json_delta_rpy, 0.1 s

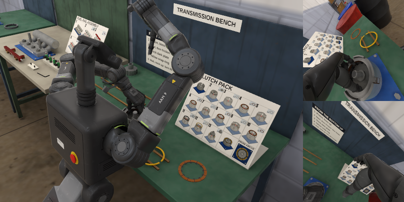R 435 49 1272, -1 0 -100, 100 0 -1, 96, tips 15 -12 123, 21 106 124, 4 106 125, -13 107 122, -28 104 102. L 334 93 945, 13 -2 -99, -17 99 -4, 47, tips 11 2 125, 21 -80 127, 5 -40 64, -10 -38 59, -21 -38 54. Base. Camera -355 -711 1713, 59 60 -55, 72 -69 2

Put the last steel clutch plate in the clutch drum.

{"left": {"grip": 0.44, "thumb": {"thumb_x": 0.1, "thumb_y": -3.3, "thumb_z": -0.1}, "index": {"index_x": 0.1, "index_y": 1.2, "index_z": -0.1}}}
